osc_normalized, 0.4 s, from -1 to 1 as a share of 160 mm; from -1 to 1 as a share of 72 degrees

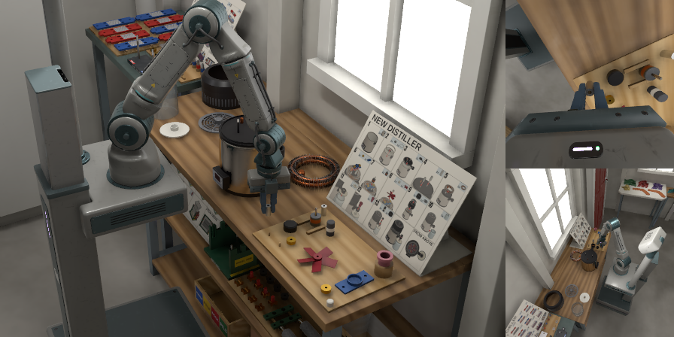R 358 -256 84, 0 -1 -100, 96 -26 0, 14. Base. Camera -460 -1819 1363, 37 75 -55, 90 -44 0

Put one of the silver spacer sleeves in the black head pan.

[0.102, 0.267, 0.605, 0.003, -0.008, -0.092, 1.00, 0.000, 0.000, 0.000]
